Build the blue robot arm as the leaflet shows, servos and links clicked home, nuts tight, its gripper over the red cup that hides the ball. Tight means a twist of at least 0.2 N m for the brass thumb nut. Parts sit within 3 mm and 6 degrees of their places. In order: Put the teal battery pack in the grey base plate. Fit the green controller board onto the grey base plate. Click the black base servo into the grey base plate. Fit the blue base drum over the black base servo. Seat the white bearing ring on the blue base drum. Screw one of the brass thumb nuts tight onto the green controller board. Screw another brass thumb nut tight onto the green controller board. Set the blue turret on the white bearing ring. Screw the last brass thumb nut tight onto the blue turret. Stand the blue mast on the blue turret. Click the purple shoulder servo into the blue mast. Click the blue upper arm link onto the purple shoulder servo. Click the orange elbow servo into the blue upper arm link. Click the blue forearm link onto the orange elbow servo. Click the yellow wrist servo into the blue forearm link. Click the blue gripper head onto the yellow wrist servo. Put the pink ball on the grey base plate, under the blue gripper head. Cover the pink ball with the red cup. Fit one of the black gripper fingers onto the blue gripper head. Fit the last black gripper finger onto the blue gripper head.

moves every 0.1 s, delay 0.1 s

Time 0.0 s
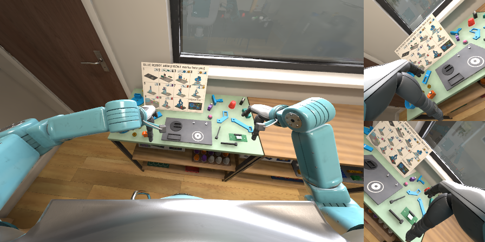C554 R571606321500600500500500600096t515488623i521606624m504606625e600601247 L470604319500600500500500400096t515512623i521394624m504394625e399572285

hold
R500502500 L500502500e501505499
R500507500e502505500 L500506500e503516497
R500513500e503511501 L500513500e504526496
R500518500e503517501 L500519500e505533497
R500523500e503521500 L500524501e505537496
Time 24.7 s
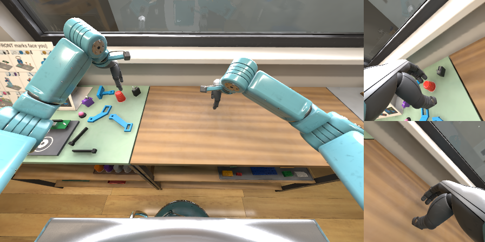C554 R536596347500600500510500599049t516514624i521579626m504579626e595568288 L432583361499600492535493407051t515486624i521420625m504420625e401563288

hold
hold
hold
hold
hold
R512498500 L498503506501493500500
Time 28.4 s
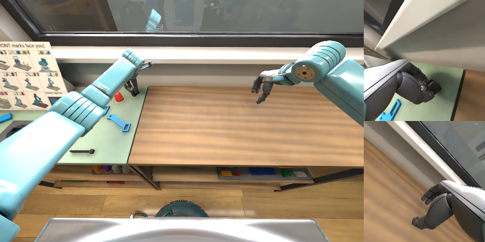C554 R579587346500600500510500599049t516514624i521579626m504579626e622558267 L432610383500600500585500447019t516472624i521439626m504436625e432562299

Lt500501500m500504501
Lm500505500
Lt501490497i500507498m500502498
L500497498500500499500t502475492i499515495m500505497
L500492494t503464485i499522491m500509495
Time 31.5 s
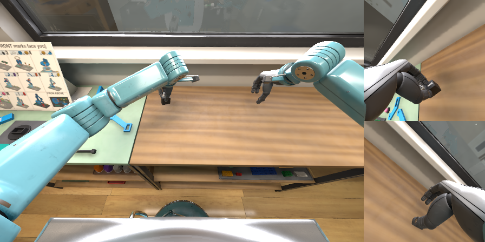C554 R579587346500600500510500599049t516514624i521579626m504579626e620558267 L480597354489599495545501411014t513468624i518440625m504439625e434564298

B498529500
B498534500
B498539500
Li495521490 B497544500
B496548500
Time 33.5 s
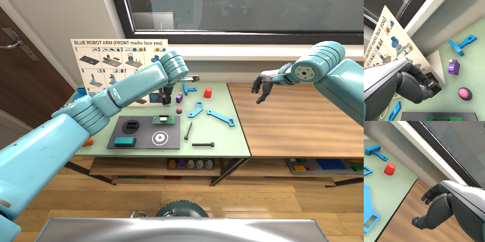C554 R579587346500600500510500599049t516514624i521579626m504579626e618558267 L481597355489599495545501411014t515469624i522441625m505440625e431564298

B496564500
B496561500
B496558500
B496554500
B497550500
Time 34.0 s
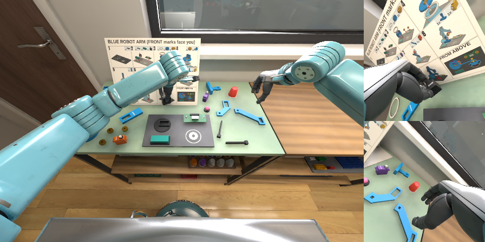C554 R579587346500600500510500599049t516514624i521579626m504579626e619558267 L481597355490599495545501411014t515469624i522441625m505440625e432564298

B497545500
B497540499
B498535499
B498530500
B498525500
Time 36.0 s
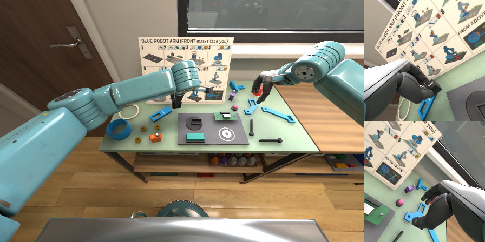C554 R579587346500600500510500599049t516514624i521579626m504579626e622558267 L498595343489599506522508403014t515469624i522441625m505440625e439558301

L544496469504516499500e523500500
L534499476503512500500
L520508485
L508516494500502500500
L501517499
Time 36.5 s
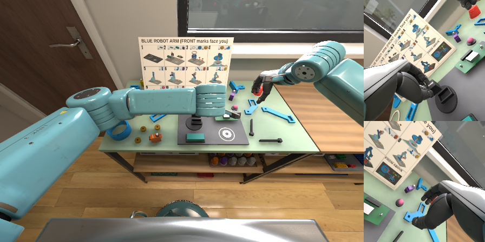C554 R579587346500600500510500599049t516514624i521579626m504579626e622558268 L516595330491599513500514401014t515469624i522441625m505440625e447560300

L499513500
L500507500
hold
hold
hold
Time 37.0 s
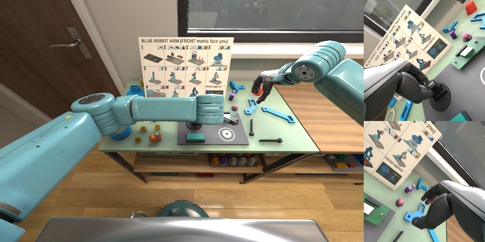C554 R579587346500600500510500599049t516514624i521579626m504579626e622558267 L516600330491599513500513401014t515469624i522441625m505440625e447562299

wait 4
L501502499501502499500
L501503499502503498500
L500504499
L499504500
L501503499
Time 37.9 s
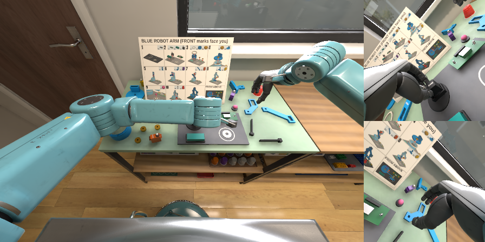C554 R579587346500600500510500599049t516514624i521579626m504579626e622558267 L516601330493599515498515401014t515469624i522441625m505440625e446563299

L502502498
L501502499497500498500
L499503502494500496500
L498505503492500495500
L499505503492500496500
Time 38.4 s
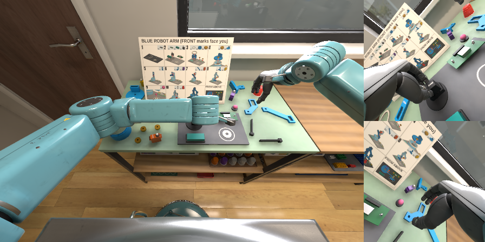C554 R579587346500600500510500599049t516514624i521579626m504579626e622558267 L516603330498600508499508400014t515469624i522441625m505440625e444564299

L499505503494500496500
L499504502495500497500
L499502501
L500501500
hold
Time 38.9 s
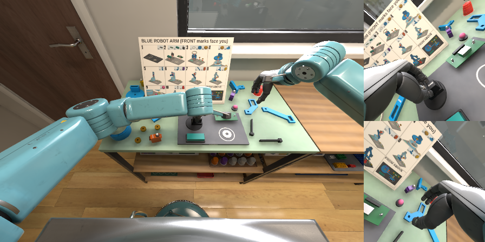C554 R579587346500600500510500599049t516514624i521579626m504579626e622558267 L516605331502600501499501400014t515469624i522441625m505440625e442566298

hold
L500504500500501500500
L500508500e498500500
L500509500
L500510500
L500511500
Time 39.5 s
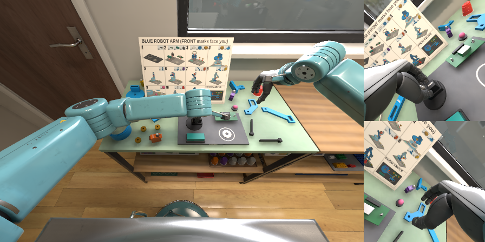C554 R579587347500600500510500599049t516514624i521579626m504579626e622558268 L516606332502600502499502400013t515469624i522441625m505440625e442565299

L500512500
hold
hold
L501508499
L501505499
L501502500
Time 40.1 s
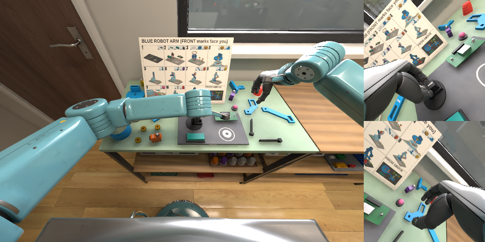C554 R579587346500600500510500599049t516514624i521579626m504579626e622558268 L516606331502600501499501400013t515469624i522441625m505440624e442565298

L501500499
L501499499
L501498500
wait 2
L501501499
L501505499
L501507500
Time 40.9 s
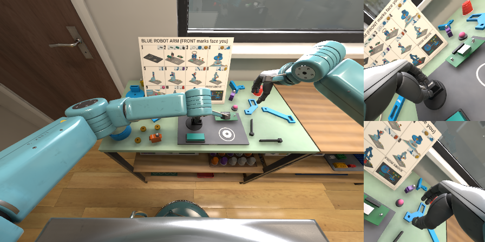C554 R579587346500600500510500599049t516514624i521579626m504579626e622558267 L516606331502600501499501400014t515469624i522441625m505440625e442566298

L501510500
L501512500
L500514499
L500515499
L500514499
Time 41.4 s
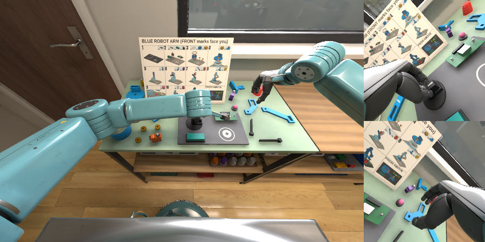C554 R579587347500600500510500599049t516514624i521579626m504579626e622558268 L516606332502600502499502400013t515469624i522441625m505440624e442566298

L500510500
L501505500
L501502499
L501500499
L501499500
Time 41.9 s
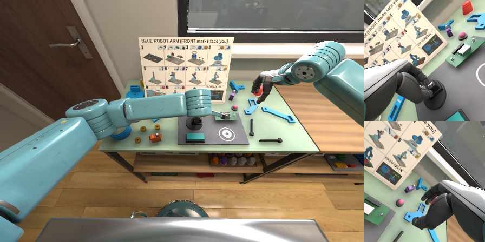C554 R579587346500600500510500599049t516514624i521579626m504579626e622558267 L516605331502600501499501400014t515469624i522441625m505440625e442566298

L501498500
hold
L501498500
hold
hold
L501497499
hold
L501497500
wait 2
Lt502481494i499512496m500506498
Lt500499500i500501500m500501500
L501496500t500501500i500499500m500499500
L500494499t500501500i500499500m500498500
L500488499t500501499i500498499m500498499
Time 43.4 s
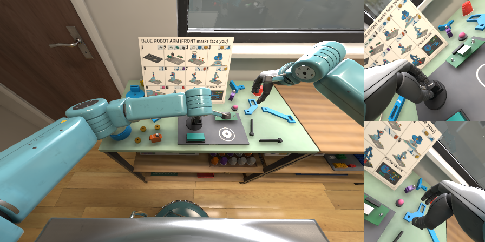C554 R579587346500600500510500599049t516514624i521579626m504579626e622558267 L516604331502600501498501400018t515472625i522439626m505438626e442565298

L498483500t500502499i500498499m500498499e499489504
L494482500499501500500t500507500i500492500m500492500
L488485500498503500500i500492500
L477492501496506500500t501504500i499494500
L470498501495508500500
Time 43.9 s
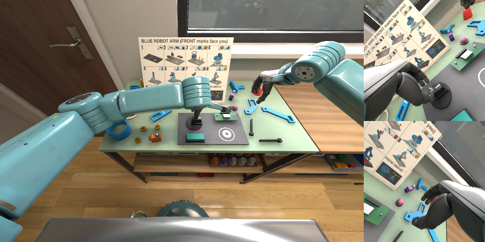C554 R579587346500600500510500599049t516514624i521579626m504579626e622558267 L512596331502600499495499400032t515477624i522431625m505430625e436561300

L477501500497506501500
hold
hold
L501501500499500500500
hold
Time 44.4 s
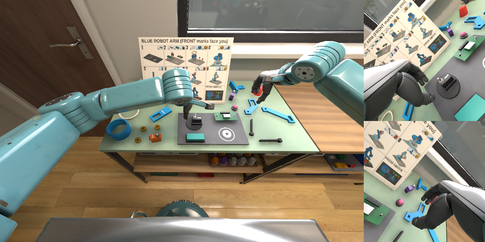C554 R579587346500600500510500599049t516514624i521579626m504579626e622558267 L505596331501600496488496401033t515478624i521429625m505429625e430561299

L500500500
hold
Lt500506501i500490500m499496500
Lt498525501i500471497m499482500
Lt498543494i500454489m499463495
Lt500544486i500458486m500450485
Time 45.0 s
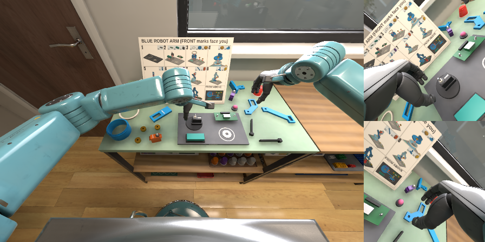C554 R579587346500600500510500599049t516514624i521579626m504579626e622558267 L505596331501600495488495401065t514493626i521409624m504417626e430561299

Lt499532484i500470485m501464486
Lt501518487
Lm500491494
Lt501504496
L497500500t501498502i500504503m500502502
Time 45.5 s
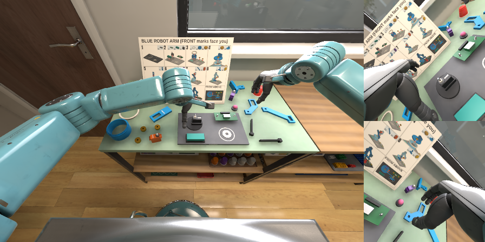C554 R579587346500600500510500599049t516514624i521579626m504579626e622558267 L505596331501600495488495401096t515535608i521370607m504372610e430561299

L483501500499504500500t500489509i500510508m500510509
L467502500497509500500t500488509i500513510m500512509e461497492
L456502500496513499500t500489507i500512509m500512509
L450500499497514499500i500512508m500511507
L444501497498515499500t500496502i500506503m500505503
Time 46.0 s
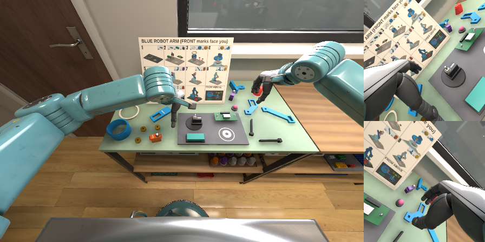C554 R579587347500600500510500599049t516514624i521579626m504579626e622558267 L490597331501600491475492404096t515523617i521384619m504385620e410561293

L438501494498516499500t500497502i500505503m500504502
L435503491500516498500t500496502i500502501
L435504490501514498500i500503501m500502501
L436505489503512498500t500491502i500511503m500506501e450484447
L437504488505511499500t500498501i500499500m500501500e456479444
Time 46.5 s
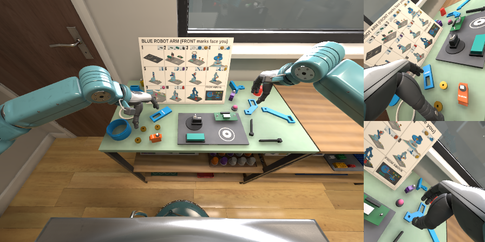C554 R579587347500600500510500599049t516514624i521579626m504579626e622558267 L458599326501600491449493414096t515517620i521393623m504391624e380556269

L440502488505509500500t500492502i500504501m500502500e465478446
L447500490505508501500t500503500i500495498m500497500
L464504493504505501500t500503500
L481509497502503501500
L493511499
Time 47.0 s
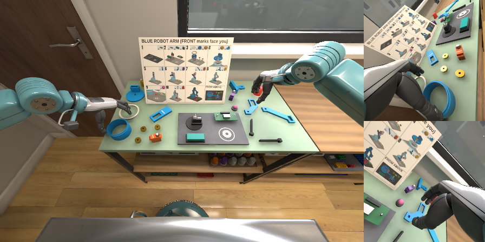C554 R579587346500600500510500599049t516514624i521579626m504579626e622558268 L432600321501600500438501422096t515515622i521392622m504391624e368548249

L498511500
L500507500
hold
hold
hold
L500505500
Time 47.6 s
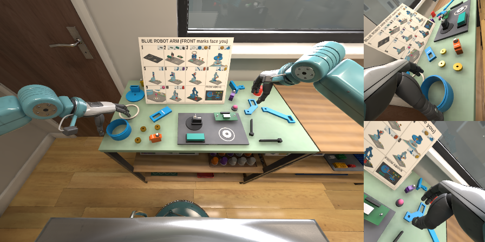C554 R579587346500600500510500599049t516514624i521579626m504579626e622558267 L431604321500600500437500422096t515515622i521391622m504391624e368548249

L500509500499499500500
L500512499
L499513500
L500511500
L500507500
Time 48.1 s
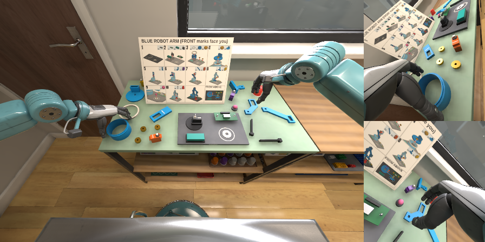C554 R579587346500600500510500599049t516514624i521579626m504579626e622558267 L431609321500600499438499422096t515515622i521391622m504391624e369550249

L500503500
L500501500
hold
hold
Lt500494502i500503502m500505501
hold
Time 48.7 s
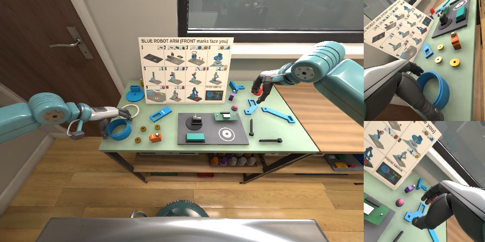C554 R579587346500600500510500599049t516514624i521579626m504579626e622558267 L431610321500600499438499422096t515514622i521391623m504392624e369550249

Li500505502m500505501
Li500505502m500504501
Lm500506500
Li500504501
Lt500504499i500505500m500505500
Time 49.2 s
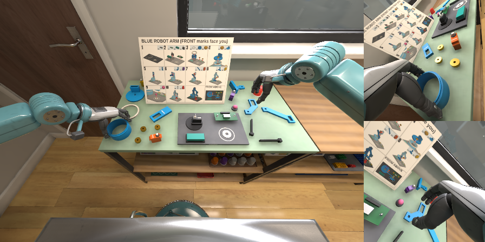C554 R579587346500600500510500599049t516514624i521579626m504579626e622558267 L431610321500600499438499422095t515509624i521398626m504400625e369550249

Li500504500m500506500
Li500504499m500506500
Li500504500m500505500
Li500505500m500505500
Li500506500m500505500
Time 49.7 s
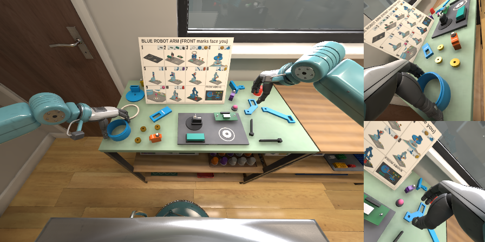C554 R579587346500600500510500599049t516514624i521579626m504579626e622558267 L431610321500600499438499422091t515513623i521406625m504408625e369550249

Lm499500500
Lt500497501i501500500m499500500
Lt500490503i500503501m500502500
Lt500484504i500507501m501505500
Lt500482504i499511501m501506500
Lt501484504
Lm500507499
hold
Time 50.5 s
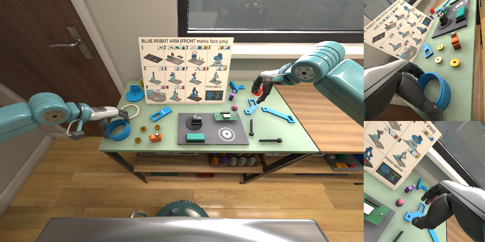C554 R579587346500600500510500599049t516514624i521579626m504579626e622558268 L431610321500600499438499422087t515511623i521408626m504409625e369550249

hold
L500496500
L500490500
L500483500
L502479500
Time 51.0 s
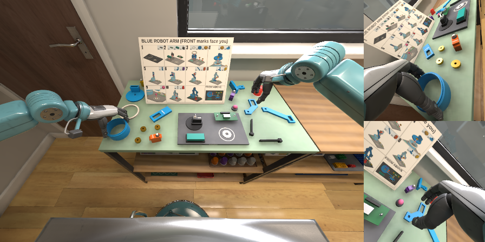C554 R579587346500600500510500599049t516514624i521579626m504579626e622558267 L431606321500600499438499422087t516512623i521409626m504410625e369549249

L512480503501503500500
L525483505501507499500
L542487508501511499500
L555489511501513499500e521514542
L561490511502514499500e528512547
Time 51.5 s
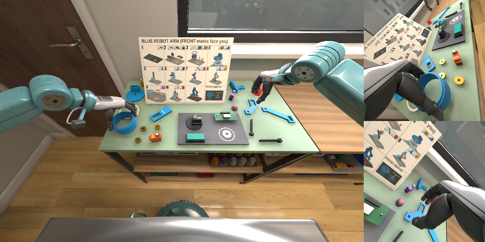C554 R579587346501600500510500599049t516514624i521579626m504579626e622558268 L447598324501600501427501432087t516512623i521409626m504410625e374553261

L562489510501514499500
L562489508500514499500t499485503m500506500
L562488507500514500500
L562489505500514500500
L562489503501514500500
